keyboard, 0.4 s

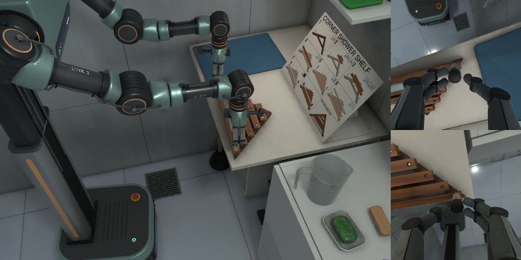R 94 1000 835, 0 100 0, 4 0 -100, 27, tips 0 -22 145, 12 22 146, -12 23 147. L 46 1000 1154, -1 100 0, 16 0 99, 28, tips 0 23 145, 12 -23 147, -12 -22 146. Base. Camera 1098, -4 75 66, 100 5 0

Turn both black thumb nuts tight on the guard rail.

R> a1 q46 z2 thumb 0 0 1 L> a1 r1 q46 z2 thumb 0 1 0
